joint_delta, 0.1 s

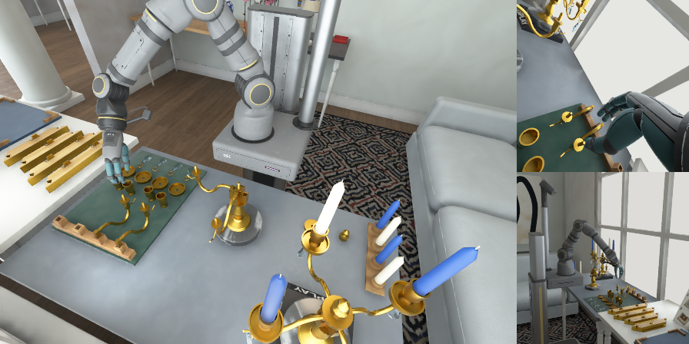R joints 51 23 0 111 56 48 -114, 404 -256 177, 6 2 -100, 92 39 7, 38, tips 12 14 105, 20 64 105, 6 64 105. Torso joints 572. Base. Camera 721 212 656, -69 -20 -70, -34 94 7

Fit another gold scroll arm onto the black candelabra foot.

R501530513520596391501501t500499500i500500500m500500500 B500500500
